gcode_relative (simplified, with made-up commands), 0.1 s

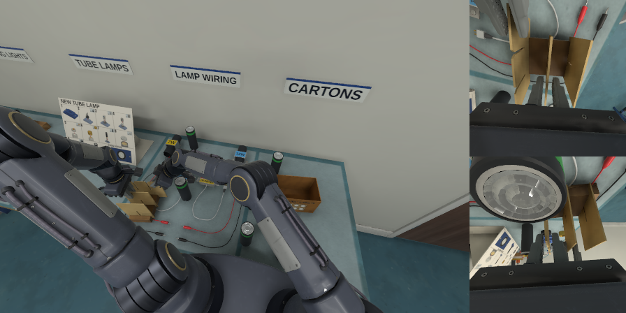R 367 450 134, -17 69 -71, -97 -23 0, 15. L 299 520 129, 1 0 -100, -97 -23 -1, 15. Base. Camera 47 23 800, 62 16 -77, 25 -97 0

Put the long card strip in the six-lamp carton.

T1 G91 G1 X0.0 Y0.0 Z0.0 A0.0 B0.0 C0.0 S8.5
T2 G91 G1 X0.0 Y0.0 Z0.0 A0.0 B0.0 C0.0 S8.7
